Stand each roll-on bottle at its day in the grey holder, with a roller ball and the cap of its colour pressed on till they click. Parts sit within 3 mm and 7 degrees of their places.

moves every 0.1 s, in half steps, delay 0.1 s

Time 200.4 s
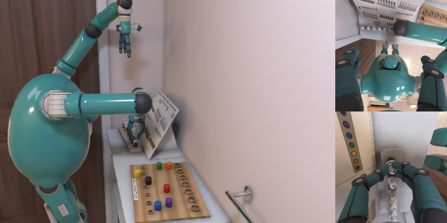C518 R462659617494600498406494467006t500488645i512509644m488513647e474590546 L447548623500600500534500406126t500575645i512426647m488426647e398525668

hold
hold
hold
R500522500
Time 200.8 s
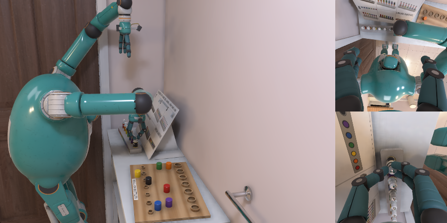C518 R462659617494600498406494467006t500488645i512508643m488513647e474591546 L447548623500600500534500406126t500575645i512426647m488426647e398525668

R500524500
hold
R500524498
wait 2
R500516500t500509496i500495499m500492497
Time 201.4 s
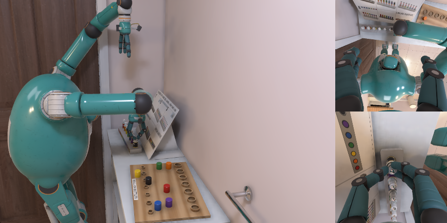C518 R462659617494600498406494467006t500487645i512508643m488513647e474591546 L446548623500600500534500406126t500575645i512426647m488426647e398525668

R502508498t500501500i500499500m500499500
R502504498t500499500i500501500m500502500
R500500500t500498500i500503501m500503500
R500496500t500497500i500504501m500503500
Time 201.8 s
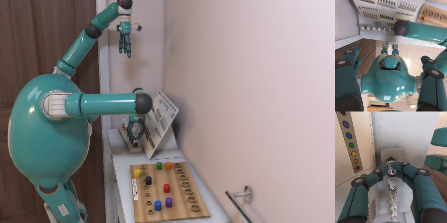C518 R462659617494600498406493467009t500485645i512508642m488515647e474591546 L447548623500600500534500406126t500575645i512426647m488426647e398525668

Rt500494500i500508502m500506500
R500496500t500494500i500511502m500505499
Ri500509502
Ri500506502m500501500
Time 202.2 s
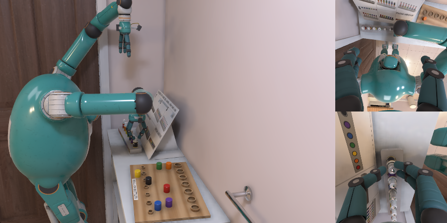C518 R462659617494600498406494467021t500480645i512516644m488520647e474590545 L446548623501600500534500406126t500575645i512426647m488426647e398525668

Ri500502501
hold
hold
R500504500i500500501
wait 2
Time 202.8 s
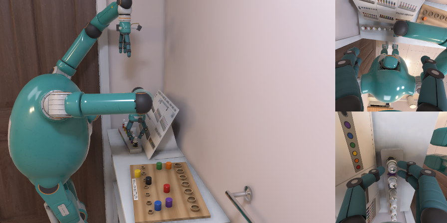C518 R462659617494600498406494467026t500478645i512521647m488521647e474590545 L447548623500600500534500406126t500575645i512426647m488426647e398525668

hold
Rt500501500i500498500m500498500
R500502500t500506498i500494498m500494498
Rt500504501i500494500m500495500
Rt500503501m500496500
Rt500503501i500496501m500497501
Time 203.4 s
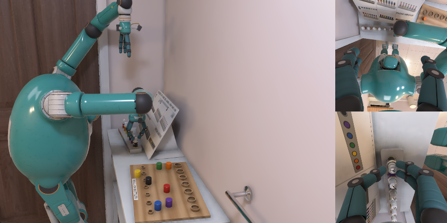C518 R462659617494600498406494467018t500482644i512517646m488517646e474590545 L447548623500600500534500406126t500575645i512426647m488426647e398525668

Rt500505500i500495500m500496500
Rt500505500i500494500m500495500
Rt500501500i500499500m500495500
Rt500507497i500494497m500495498
